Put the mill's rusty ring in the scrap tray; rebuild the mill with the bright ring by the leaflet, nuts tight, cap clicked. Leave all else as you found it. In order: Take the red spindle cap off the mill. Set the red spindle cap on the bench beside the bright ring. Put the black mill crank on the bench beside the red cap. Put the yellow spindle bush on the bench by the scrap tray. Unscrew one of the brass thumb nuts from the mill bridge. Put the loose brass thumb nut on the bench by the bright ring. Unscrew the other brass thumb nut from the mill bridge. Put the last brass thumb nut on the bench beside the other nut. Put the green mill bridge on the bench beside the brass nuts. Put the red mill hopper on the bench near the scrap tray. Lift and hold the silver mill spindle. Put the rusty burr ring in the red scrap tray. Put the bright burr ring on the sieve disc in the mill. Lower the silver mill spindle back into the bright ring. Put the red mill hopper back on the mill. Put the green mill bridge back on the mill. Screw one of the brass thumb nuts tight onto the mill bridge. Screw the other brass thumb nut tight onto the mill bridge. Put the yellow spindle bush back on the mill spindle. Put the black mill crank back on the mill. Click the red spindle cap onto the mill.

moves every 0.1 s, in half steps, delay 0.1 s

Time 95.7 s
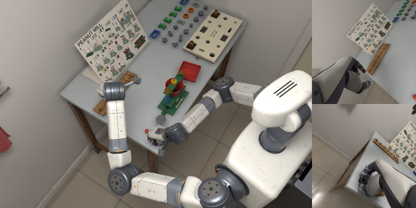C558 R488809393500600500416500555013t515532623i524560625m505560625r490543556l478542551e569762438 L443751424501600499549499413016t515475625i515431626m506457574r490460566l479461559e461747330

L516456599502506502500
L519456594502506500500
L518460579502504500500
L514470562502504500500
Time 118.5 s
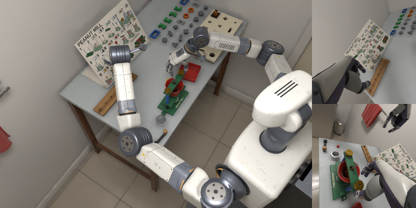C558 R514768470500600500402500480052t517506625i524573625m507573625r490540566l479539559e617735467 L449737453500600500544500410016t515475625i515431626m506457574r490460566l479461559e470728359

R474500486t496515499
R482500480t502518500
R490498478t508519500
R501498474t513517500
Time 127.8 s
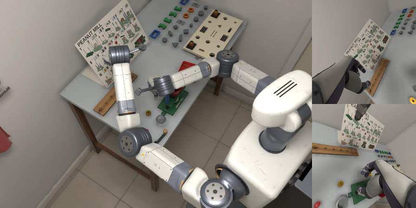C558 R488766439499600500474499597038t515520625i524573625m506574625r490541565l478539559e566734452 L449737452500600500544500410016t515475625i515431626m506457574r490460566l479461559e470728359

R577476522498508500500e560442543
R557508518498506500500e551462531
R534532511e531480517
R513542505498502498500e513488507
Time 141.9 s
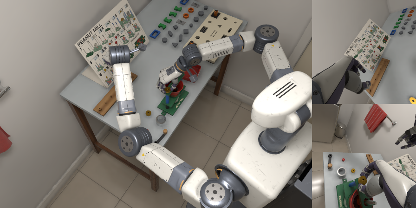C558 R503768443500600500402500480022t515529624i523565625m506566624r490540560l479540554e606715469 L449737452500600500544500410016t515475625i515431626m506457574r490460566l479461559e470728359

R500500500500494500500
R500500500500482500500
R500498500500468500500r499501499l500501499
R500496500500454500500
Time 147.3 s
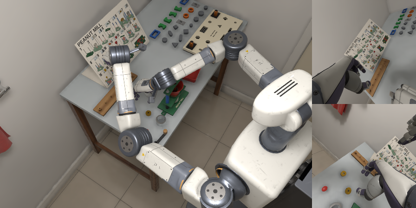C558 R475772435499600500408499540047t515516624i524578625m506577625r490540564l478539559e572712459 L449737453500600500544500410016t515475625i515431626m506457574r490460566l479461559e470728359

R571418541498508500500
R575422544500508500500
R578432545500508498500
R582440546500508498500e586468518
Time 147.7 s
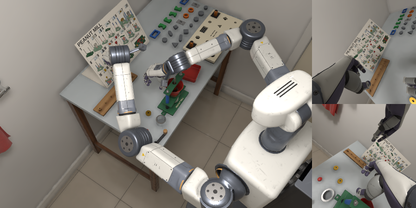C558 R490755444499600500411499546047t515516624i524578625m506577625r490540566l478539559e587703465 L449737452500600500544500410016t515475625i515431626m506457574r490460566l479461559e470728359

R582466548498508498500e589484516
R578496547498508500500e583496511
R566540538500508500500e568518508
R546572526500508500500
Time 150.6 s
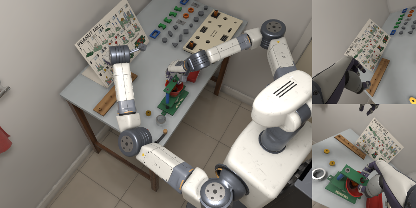C558 R511766456500600500416500555028t515526624i524569625m506569625r490541557l478541551e611708469 L449737453500600500544500410016t515475625i515431626m506457574r490460566l479461559e470728359

R500454500
R496450497500504500500r500502499l500501500
R491442494500506500500
R473450484500510500500
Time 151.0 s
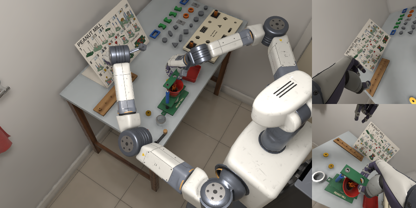C558 R511756456500600500417500556028t515526624i524569625m506569625r490543556l478542551e611704469 L449737453500600500544500410016t515475625i515431626m506457574r490460566l479461559e470728359

R454466474500512500500
R434494462500514500500e415484488
R420520455500518500500e394492480
R416544452500520500500
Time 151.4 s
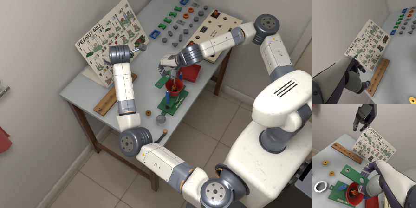C558 R500751450500600500423500563028t515526624i524569625m506569625r490543556l478542551e600700468 L449737453500600500544500410016t515475625i515431626m506457574r490460566l479461559e470728359

R420558453500520500500
R427564456500518500500
R433572459500518500500
R438580463500520500500e413540455
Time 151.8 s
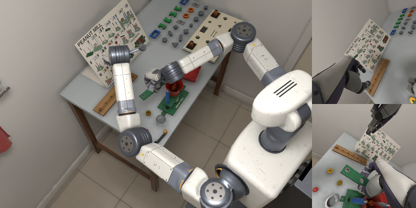C558 R484763440500600500432501574028t515526624i524569625m506569625r490543556l478542551e578704461 L449737452500600500544500410016t515475625i515431626m506457574r490460566l479461559e470728359

R444584466502520502500e424544455
R451590471502518502500e434552454 Le498498498
R456594475500518500500e442556453
R465600480500518500500e451562453
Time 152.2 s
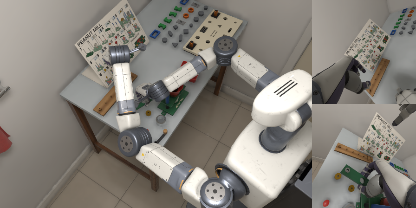C558 R473782434500600500443500582028t515526624i524569625m506569625r490543556l478542551e561713452 L449737452500600500544500410016t515475625i515431626m506457574r490460566l479461559e470727359

R475600484500518500500e460562455
R486588491500516502500e473556464
R493570494502512502500e483544472
R498546500502508500500e492528482
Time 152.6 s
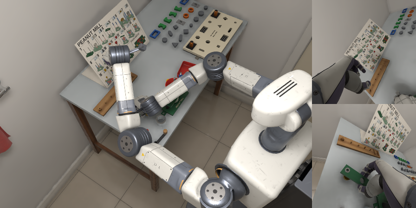C558 R468801431500600500454500589028t515526624i524569625m506569625r490543556l478542551e553726443 L449737452500600500544500410016t515475625i515431626m506457574r490460566l479461559e470728359

R500530500
R502516500500500500500
hold
hold
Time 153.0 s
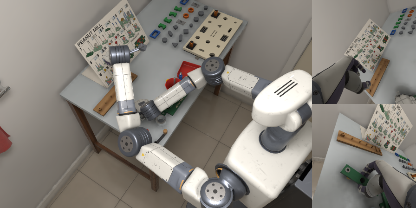C558 R468807431500600500456500590027t515526624i524569625m506569625r490543556l478542551e551731440 L449737452500600500544500410016t515475625i515431626m506457574r490460566l479461559e470728359

hold
Rt500508498i500496499m500496499
R500500502t500501500i500499500m500499500
Rt500498500i500502500m500502500
R500494500t500496500i500504500m500504500
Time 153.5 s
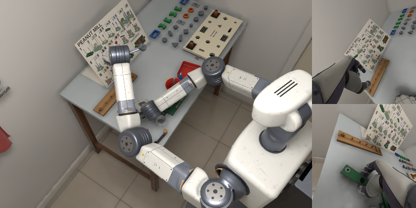C558 R468807431500600500455500590029t515525624i524569625m506569625r490543556l478542551e551730440 L449737452500600500544500410016t515475625i515431626m506457574r490460566l479461559e470728359

R500476500500498500500t500492500i500509500m500508500r500499502l500499501
R500454500500496500500t500496500i500503500m500503500r500498503l501498503
R505436503500492500500t500487500i500512500m500512500r500496504l501497504
R511428506500488500500t500477500i500522500m500522500r500497504l500500504e520450531
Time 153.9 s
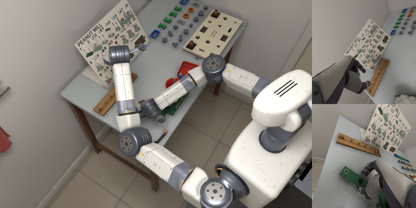C558 R468802431500600500454500589042t515519624i524576625m506575625r490542558l478541552e552728442 L449737452500600500544500410016t515475625i515431626m506457574r490460566l479461559e470728359

R520426512500484500500t500472499i500524500m500528500r500499506l500499503
R525430516500484500500r500501504l500500502
R533434519500484500500i500508499r500501503l501500502
R536436522498486500500i500504499r500500502l501500502
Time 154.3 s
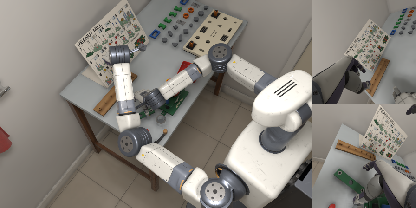C558 R472787433500600501446499584096t515491624i524601625m507603626r490540564l478539557e558718449 L449737452500600500544500410016t515475625i515431626m506457574r490460566l479461559e470728359

R542440525498486500500e553458540 Le500500500
R546446526500484500500r500500501l500500501
R551450529500484500500l500500501
R555456532500486498500i500503499
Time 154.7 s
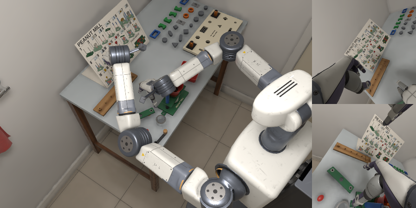C558 R480774438499600500437499577096t515489623i524602625m507605625r490540566l479539559e569710457 L449737452500600500544500410016t515475625i515431626m506457574r490460566l479461559e470728359

R558460535500486498500
R558466535498484500500e579478531
R560470537498484500500e584480528
R564478538500484500500e581486521
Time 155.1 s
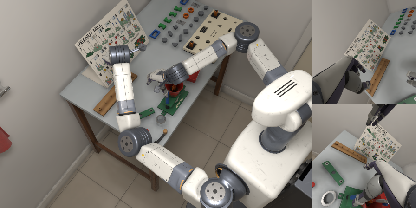C558 R492766445500600500429500570096t515489623i524604625m507605625r490540566l478539559e584705464 L449737452500600500544500410016t515475625i515431626m506457574r490460566l479461559e470728359

R566492536500486500500e582496517
R564506538500486500500
R555528532500484498500
R544546525500486498500
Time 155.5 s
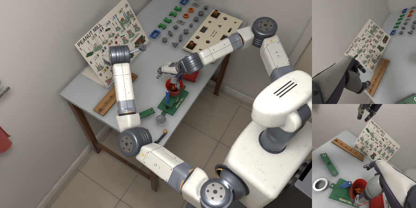C558 R505763452499600500421499562096t515489623i524604625m507605625r490540566l478539559e602704468 L449737452500600500544500410016t515475625i515431626m506457574r490460566l479461559e470728359

R525556516500490500500
R509554508500494500500
R502546500
R498534500
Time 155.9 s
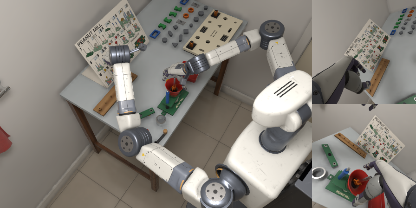C558 R511774456500600500417500555096t515489623i524604625m507605625r490540566l478539559e610710469 L449737452500600500544500410016t515475625i515431626m506457574r490460566l479461559e470728359

R500520500
R500508500
hold
Rt500509501i500494500m500494500
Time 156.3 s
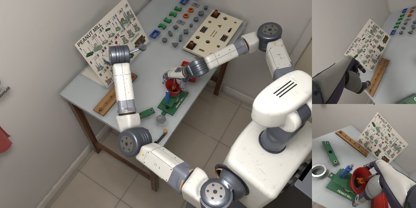C558 R511778456500600500417500555096t515489623i524604625m507605625r490540566l478539559e609712470 L449737452500600500544500410016t515475625i515431626m506457574r490460566l479461559e470728359

Rt500515501i500488500m500488500
Rt500514501i500488500m500488500
Rt500498500i500501500m500489500
Rt500503501i500499501m500502500r500500499
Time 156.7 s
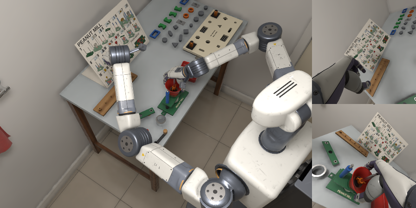C558 R511778456500600500417500555081t515499624i524595625m506593625r490540566l478539559e609712470 L449737452500600500544500410016t515475625i515431626m506457574r490460566l479461559e470728359

Rt501511501i499495501m500502500r500500497l500500498
Rt501517501i499493501m500501500l501500497
Rt501513501m500497500r500500497
Rt500513501i500490501m500495500r500500497l501501498
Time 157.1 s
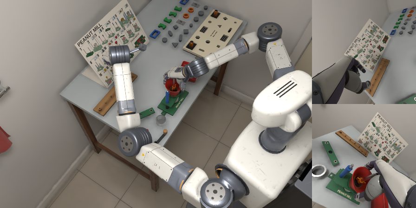C558 R511778456500600500417500555080t515501625i524597625m506595625r490540563l479539557e609712469 L449737452500600500544500410016t515475625i515431626m506457574r490460566l479461559e470728359

Rr500500497l501500498
Rr500500497l500500498
hold
R500498500t501513501r500501497l500500498e498492500
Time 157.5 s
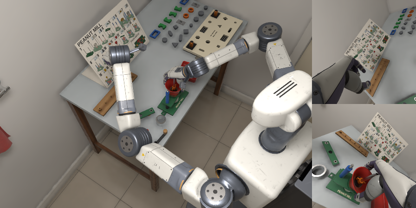C558 R511778456500600500417500555079t514501625i524595625m507593626r490540560l479540554e609712469 L449737452500600500544500410016t515475625i515431626m506457574r490460566l479461559e470728359

R500494500
R500490500t502513501i499492501r500501498l500501498
R500490500
hold
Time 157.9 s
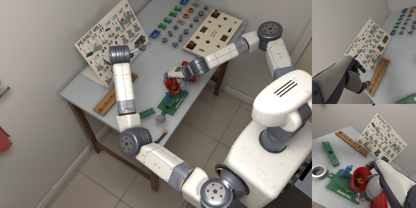C558 R511777456500600500417500555079t515500625i524595625m507593626r490541557l478540552e609711469 L449737452500600500544500410016t515475625i515431626m506457574r490460566l479461559e470728359

R500496500i499491501r499501499l500501499
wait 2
Rr500502499
hold
R498496500
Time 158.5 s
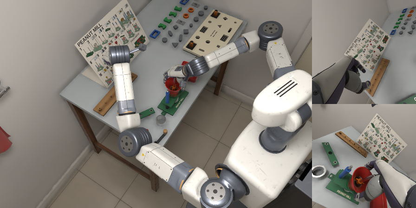C558 R511776456500600500417500555079t515500625i524595625m507593626r490543556l478542551e609711469 L449737452500600500544500410016t515475625i515431626m506457574r490460566l479461559e470728359

R498490498
R498480498
R500472498
R500462500
